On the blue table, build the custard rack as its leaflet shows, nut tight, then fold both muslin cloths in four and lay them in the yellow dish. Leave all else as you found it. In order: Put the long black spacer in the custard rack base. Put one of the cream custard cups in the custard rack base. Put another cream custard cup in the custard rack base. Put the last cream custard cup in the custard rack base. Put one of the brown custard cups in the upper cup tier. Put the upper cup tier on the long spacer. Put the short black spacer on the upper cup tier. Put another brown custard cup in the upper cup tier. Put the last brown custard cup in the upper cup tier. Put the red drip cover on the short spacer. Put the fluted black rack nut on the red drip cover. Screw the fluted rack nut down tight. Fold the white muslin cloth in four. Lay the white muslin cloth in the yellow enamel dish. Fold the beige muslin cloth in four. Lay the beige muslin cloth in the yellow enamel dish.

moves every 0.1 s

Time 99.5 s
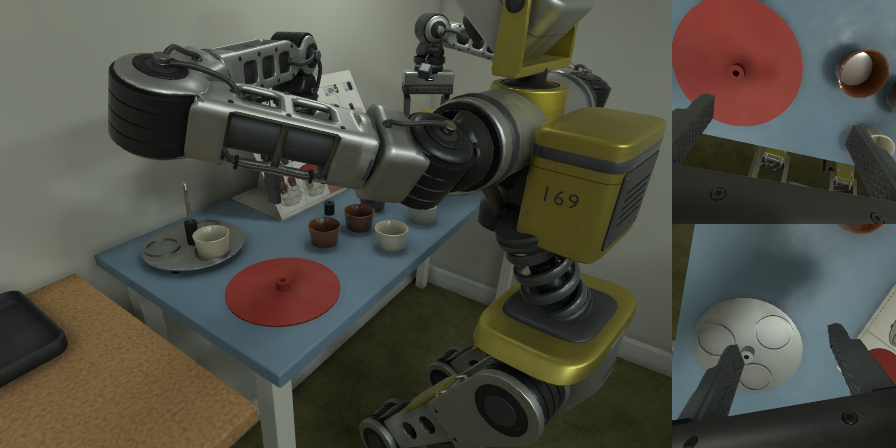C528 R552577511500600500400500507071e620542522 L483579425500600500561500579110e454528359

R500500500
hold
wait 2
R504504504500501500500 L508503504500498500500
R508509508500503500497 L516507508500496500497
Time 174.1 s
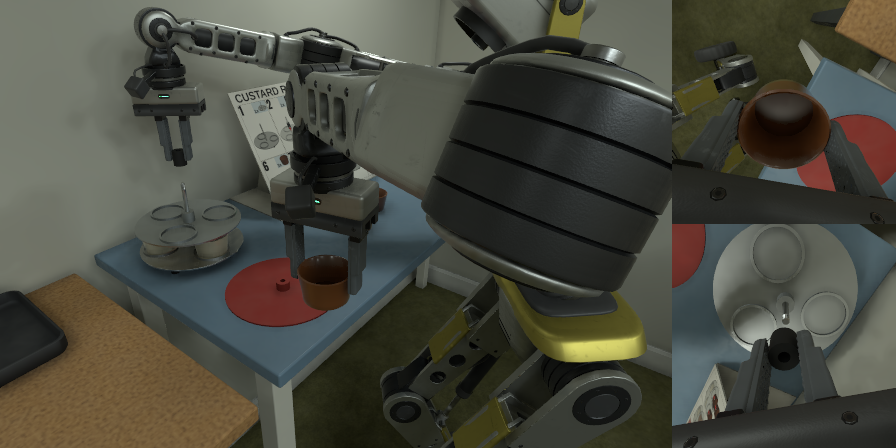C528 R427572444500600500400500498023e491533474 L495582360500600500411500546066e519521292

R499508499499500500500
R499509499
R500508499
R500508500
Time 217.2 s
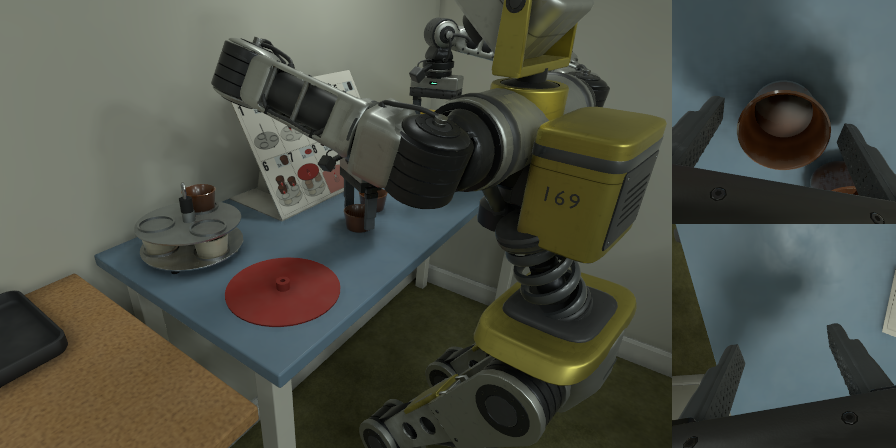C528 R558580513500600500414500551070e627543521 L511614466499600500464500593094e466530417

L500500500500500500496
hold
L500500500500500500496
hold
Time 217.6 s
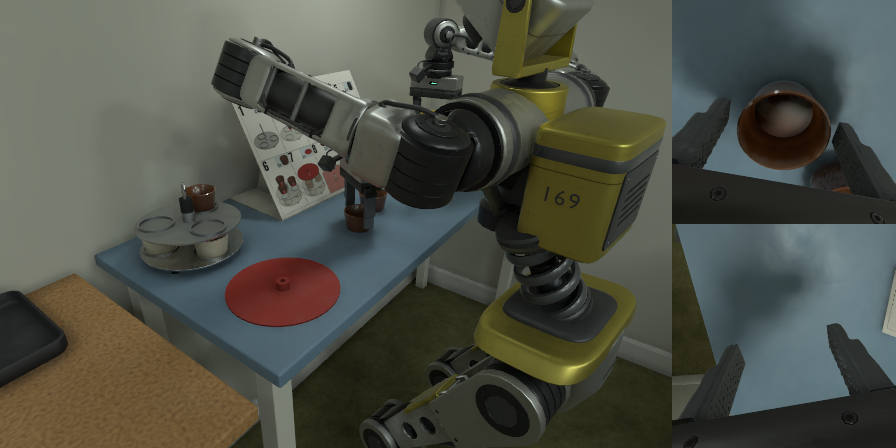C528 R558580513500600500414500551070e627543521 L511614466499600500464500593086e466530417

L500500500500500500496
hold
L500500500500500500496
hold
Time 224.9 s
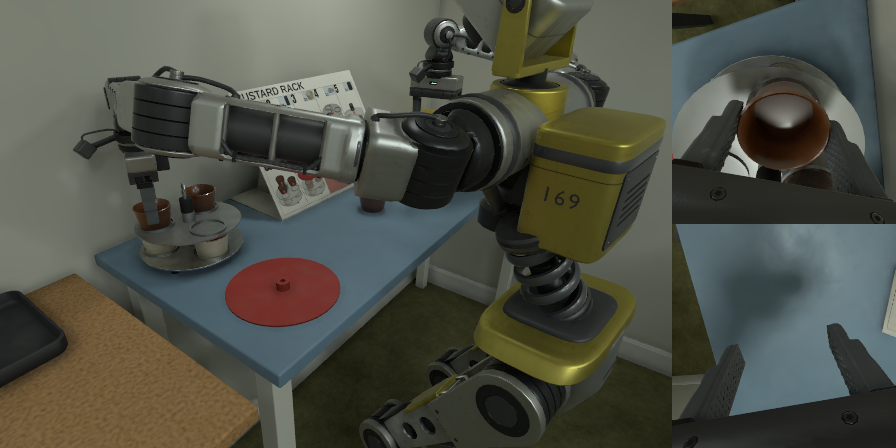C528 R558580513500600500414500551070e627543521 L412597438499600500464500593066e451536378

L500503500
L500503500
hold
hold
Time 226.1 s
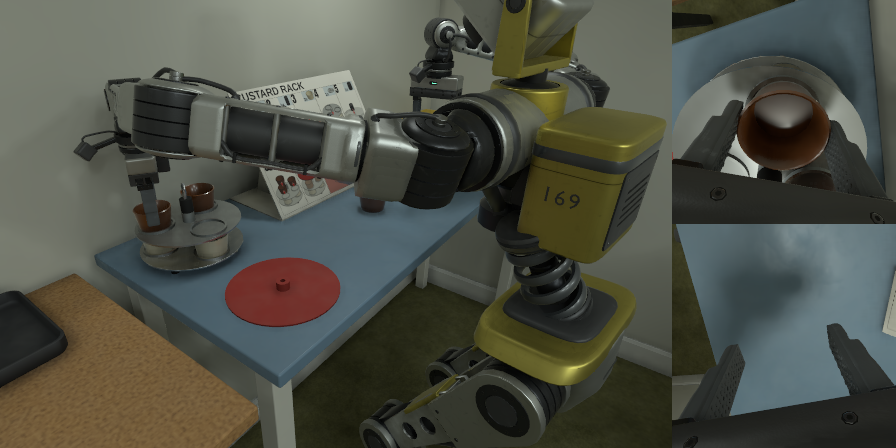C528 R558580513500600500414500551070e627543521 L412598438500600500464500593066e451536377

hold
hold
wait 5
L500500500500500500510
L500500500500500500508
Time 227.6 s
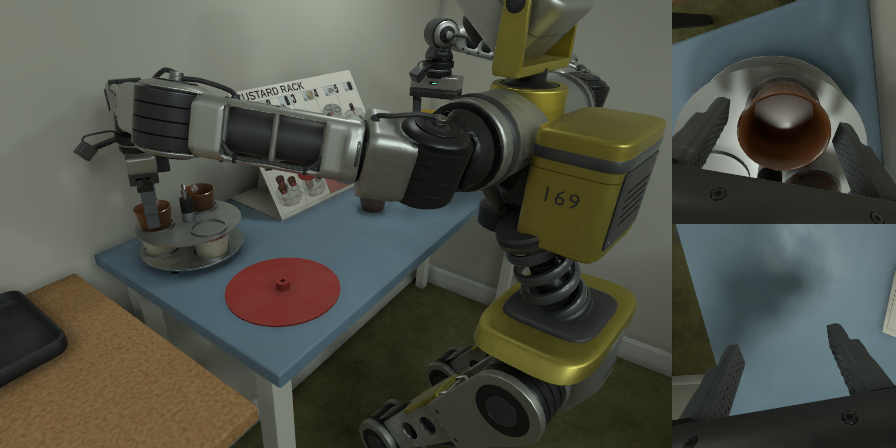C528 R558580513500600500414500551070e627543521 L412598438500600500464500593087e451536377

hold
hold
R504500504 L500491500
R508501508 L499480500
R512501511 L499468499
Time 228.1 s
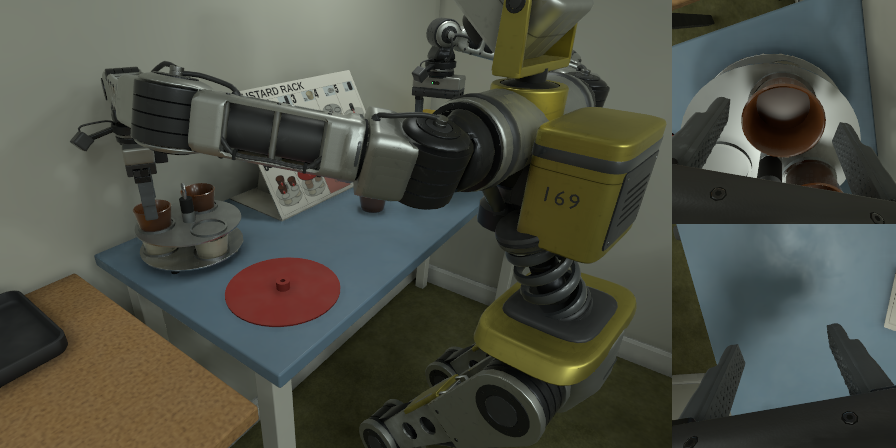C528 R559580514500600500414500551070e629543520 L412593438499600500464500593087e451535377

R515501513500501500500 L501462498
R516500514 L508462497500501500500
R515500514 L517467494500502500500
R515501514500501500500 L527479491500504500500
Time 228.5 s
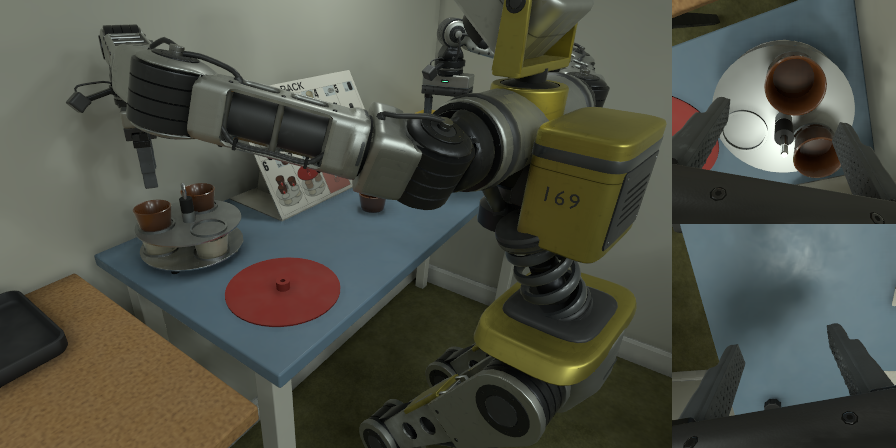C528 R566580520500600500414500551070e635544518 L416577437499600500465499594087e453529374

R515501514 L535490489500506500500
R515501514 L540497489500507499500
R515501514 L541500489500506499500e504498476
R515501514500501500500 L541501492500506499500
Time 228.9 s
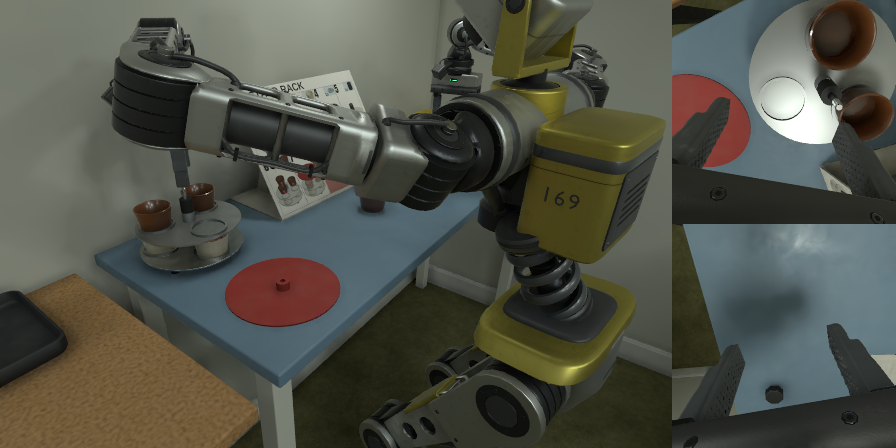C528 R574580527500600500415500552070e641546515 L435575431499600501475499597087e454528363

R516500514 L541502496500507499500
R515500514 L540503504499506499500
R515501514 L539504512499506500503
R515501514500501500500 L537505519500506500500
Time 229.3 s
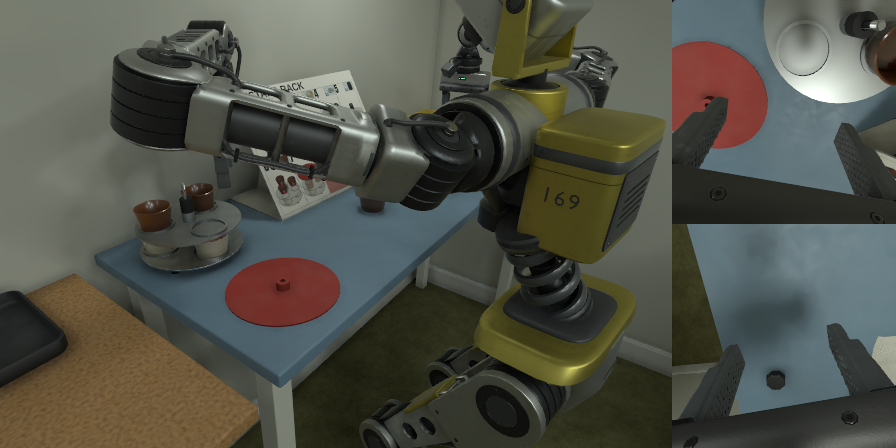C528 R581581533500600500415500553070e646546513 L452576434499600500485500599090e454527361

R516501514 L535505522500505499500
R515501514 L534505523500505499500e500490524
R515501514 L534506524500505499503
R515501514500501500500 L534505524500505500500
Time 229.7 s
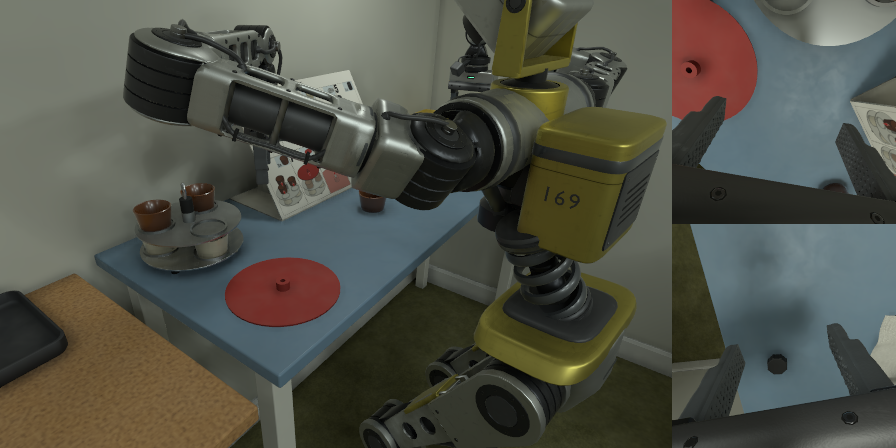C528 R588581539500600499416500554070e650547510 L467579444500600500492500600093e454524371

R515501514 L534505524500505500500
R515501514 L534505524501505500500
R516501514 L534505524501505499504e506493531
R516501514501501500500 L533505523500505499500
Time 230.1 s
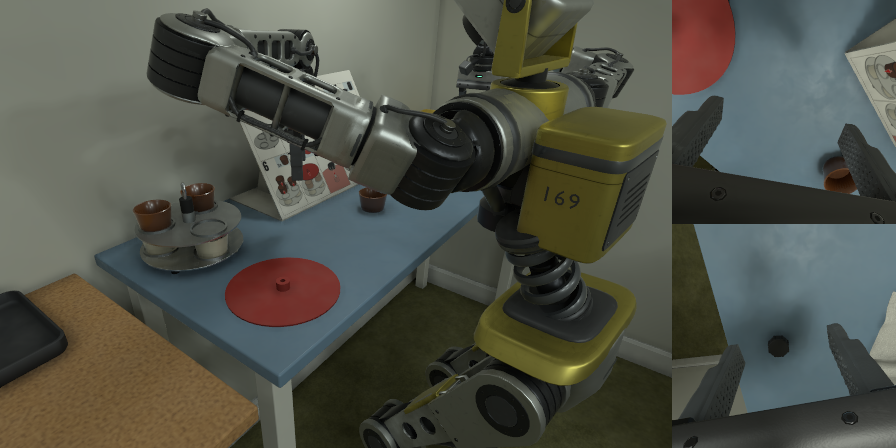C528 R595581546500600500416500554070e652547508 L483581454500600500500500600097e456521385

R515503514 L533506524500506500500
R515506513500501499500 L532508525500506500500
R514509512 L531510526501505500500
R513512510 L529512527501505500500
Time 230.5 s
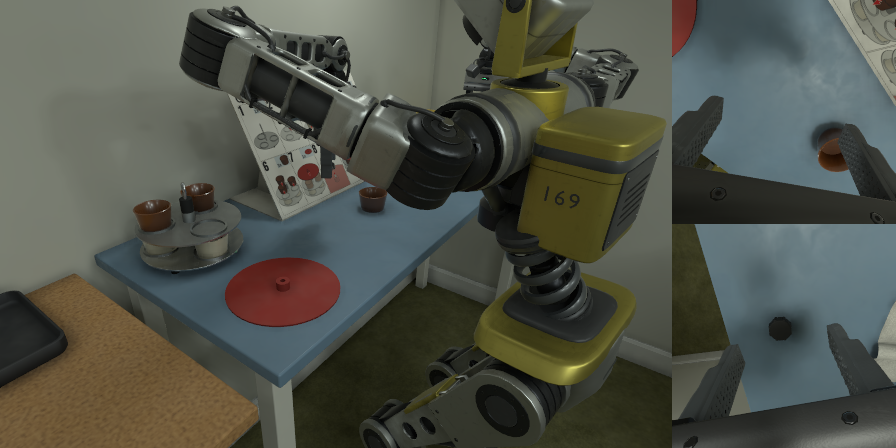C528 R601585551500600500417501555070e654547507 L497585465500600500509500600097e461520401

R512514508500500500503 L528514527500505500500e516503535
R510516507 L527515528500505500500e518504534
R508518505 L526516528500505500500e519507533
R508519504 L526516528500505500500
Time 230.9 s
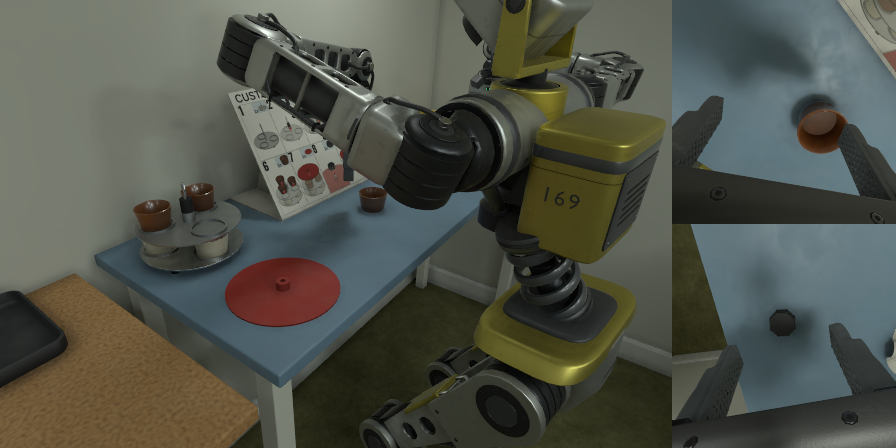C528 R606592554501600499417501555073e656548505 L509591478499600500516501599097e469523417

R508518503 L526516527501505500500
R507517503 L524514525501504499500
R506515503 L520512521501503499500
R504511502 L515509516500503500500
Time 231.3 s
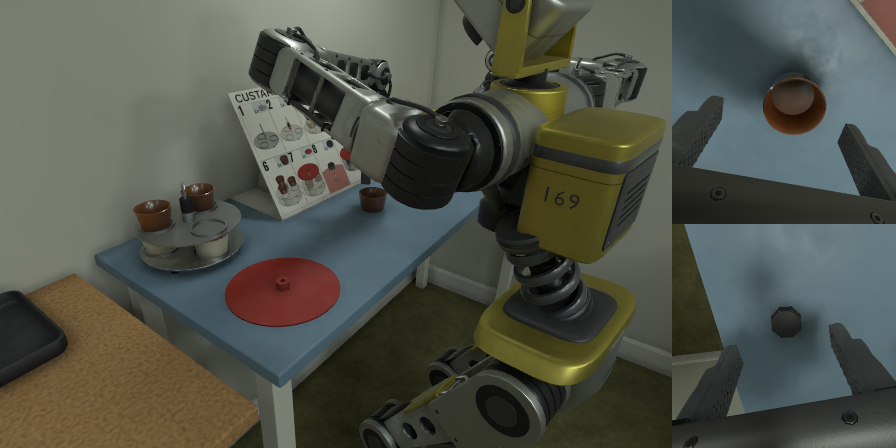C528 R609599555501600500417501555073e658548503 L519597488500600500522500597097e478528429

R503507501 L510506511
L505503505500501500500
hold
R500500500 L500500500
hold
L500501500
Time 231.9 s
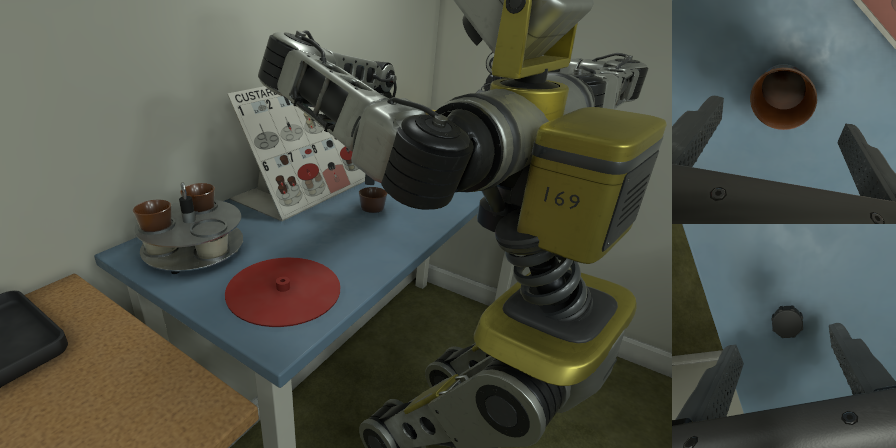C528 R609600555500600500417501555073e658548503 L521599490500600500524500597097e481530432

L500504500
L500507500
L500511500
L500514500
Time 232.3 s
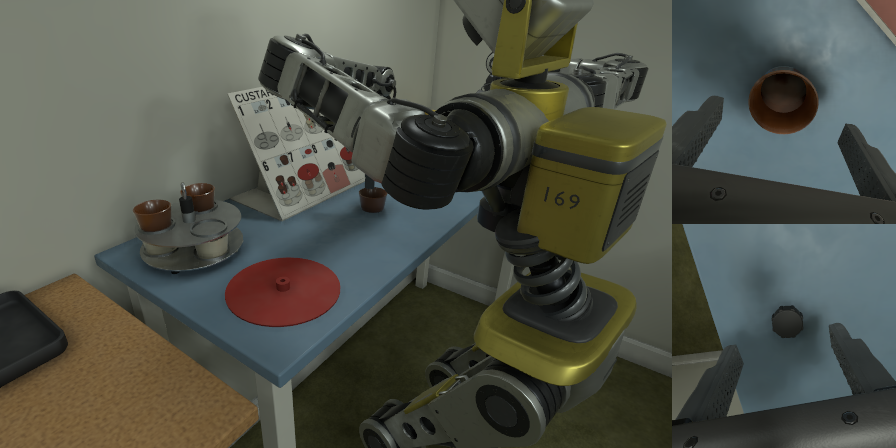C528 R609600555500600500417501555073e658548503 L521601490500600500524500597097e481531432

L500514500501500500500
L500514500
L500514500
L500514500
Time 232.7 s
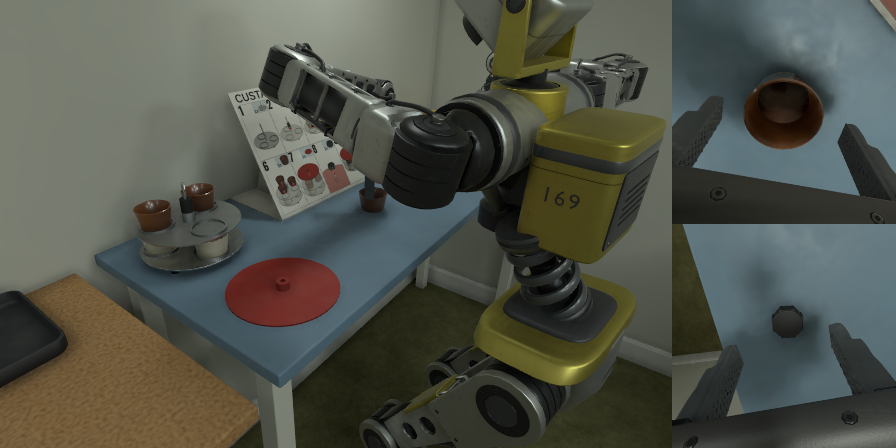C528 R609600555500600500417501555073e658548503 L521608490500600501524499597097e481534433

L500513500
L500511500
L500509500
L500506500
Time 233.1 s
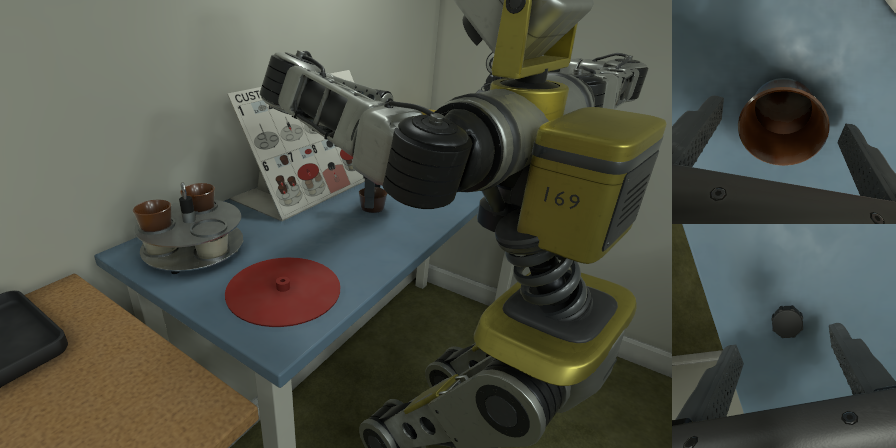C528 R609600555500600500417501555073e658548503 L521613490500600501524499597097e481537434

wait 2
L500500500
hold
L500500500500500500496
hold
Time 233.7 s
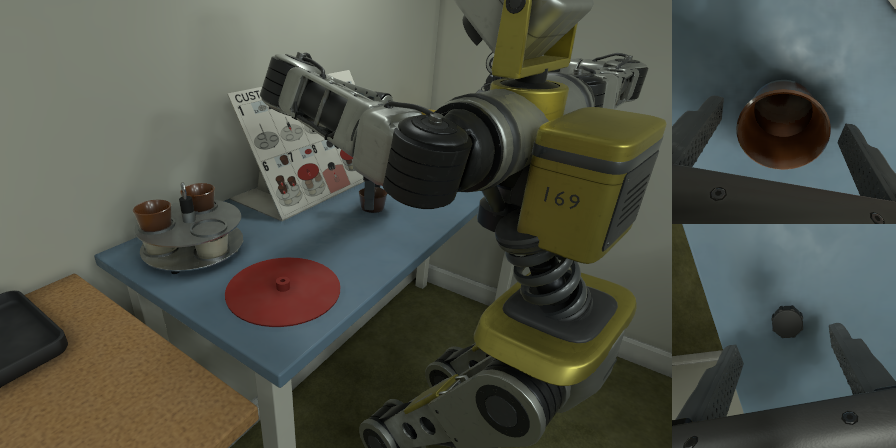C528 R609600555500600500417501555073e658548503 L521614490500600501524499597095e481537434

L500500500500500500496
L500500500500500500496
L500500500500500500496
L500500500500500500496
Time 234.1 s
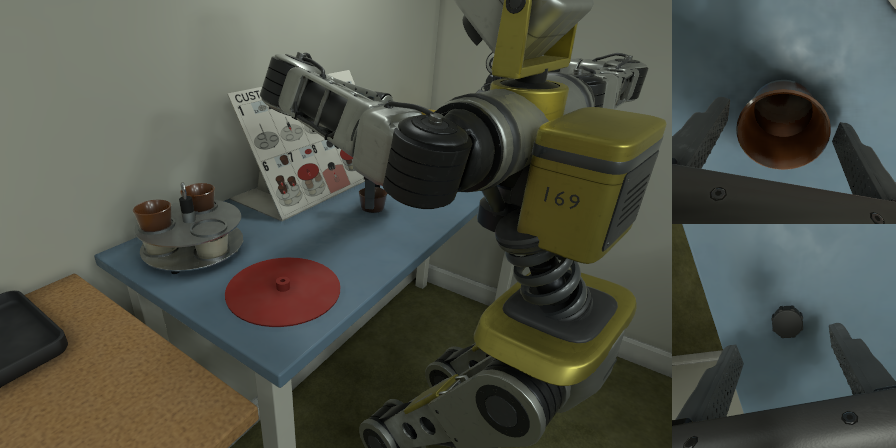C528 R609600555500600500417501555073e658548503 L521614490500600501524499597087e481537434

L500500500500500500496
L500500500500500500496
L500500500500500500496
L500500500500500500496
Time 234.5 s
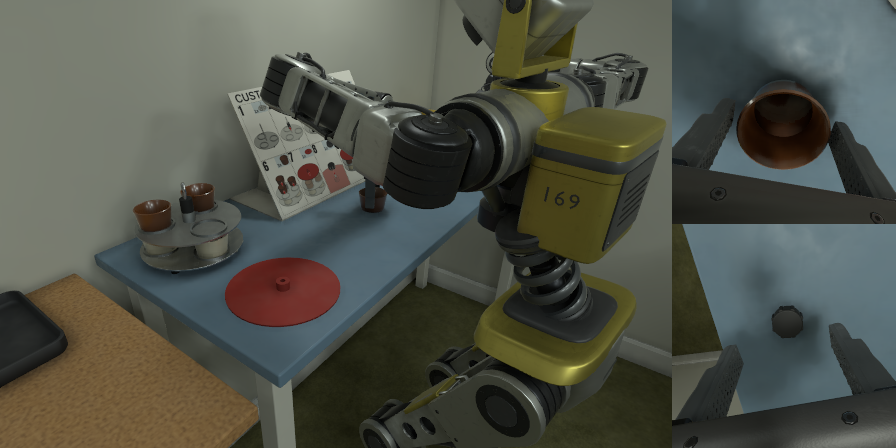C528 R609600555500600500417501555073e658548503 L521614490500600501524499597079e481537434

L500500500500500500496
L500500500500500500496
L500500500500500500496
L500500500500500500496
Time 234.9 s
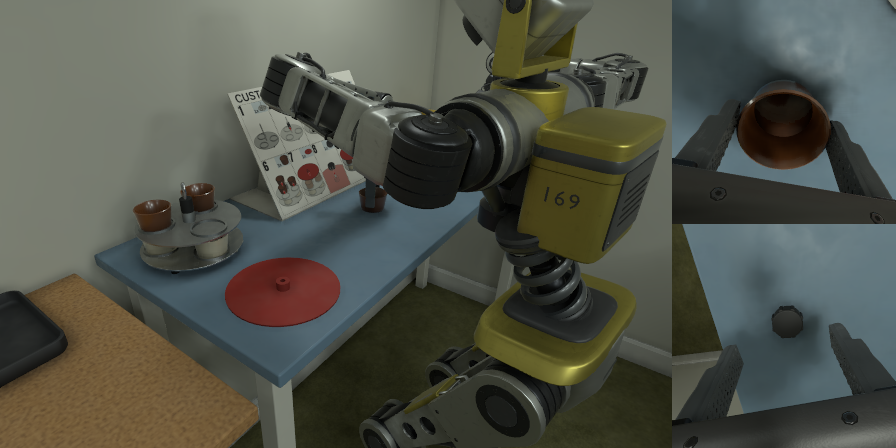C528 R609600555500600500417501555073e658548503 L521614490500600501524499597071e481537434

L500500500500500500496
L500500500500500500496
L500500500500500500496
hold
L500500500500500500496
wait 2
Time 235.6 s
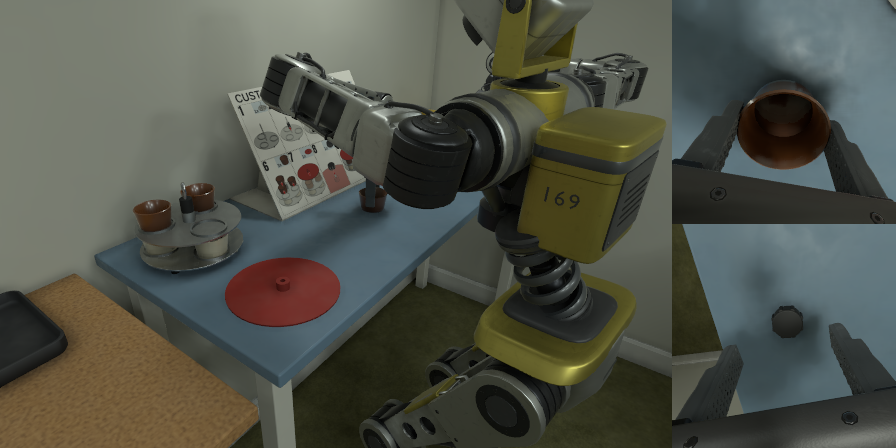C528 R609600555500600500417501555073e658548503 L521614490500600501524499597066e481537434

L500490500
L500478500
L500468500e501480496
L499463500
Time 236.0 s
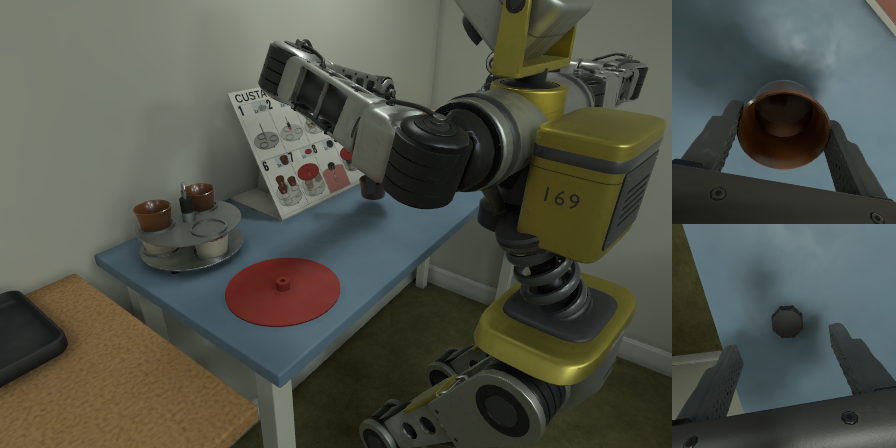C528 R609600555500600500417501555073e658548503 L521605490500600501524499597066e481532432

L497461498
L493463493
L485471486500502500500
L477480480500504500500
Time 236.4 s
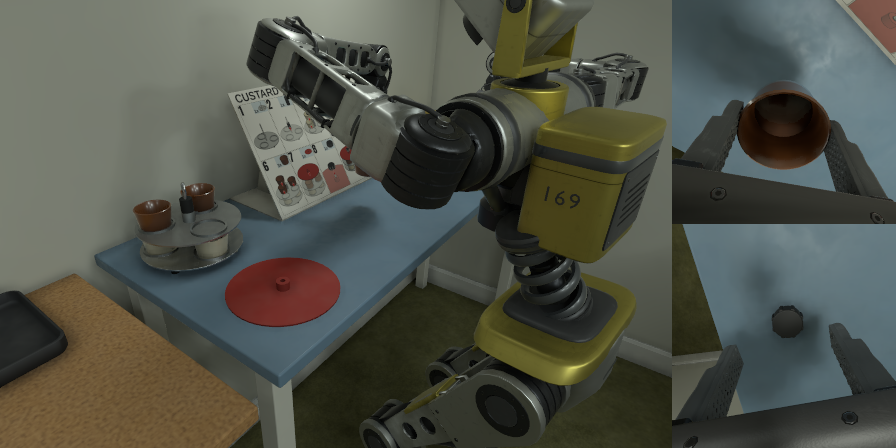C528 R609601555500600500417501555073e658548503 L516589486500600501526499597066e478524427

L472488476499504500500
L471493474499504500500
L471495474500504500500
L470495474500504500500e480496468
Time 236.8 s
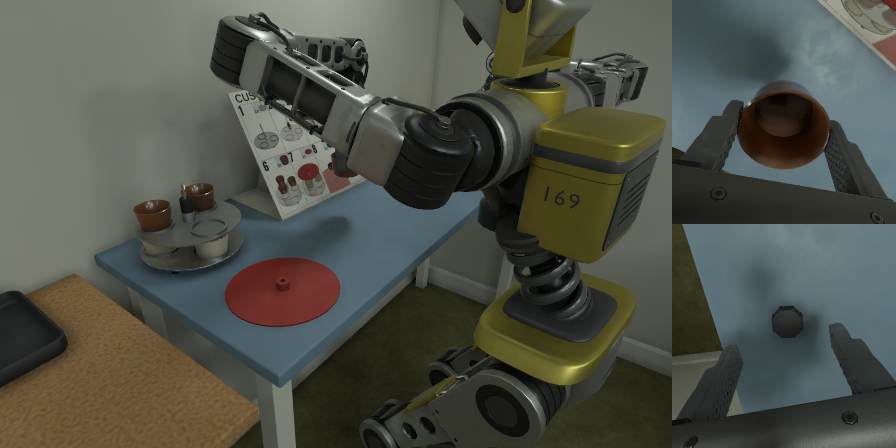C528 R609600555500600500417501555073e658548503 L505586476500600501531499595066e467523414

L470495474499504500500
L471495474499504500500
L471495474500504500500
L470495474500503501500
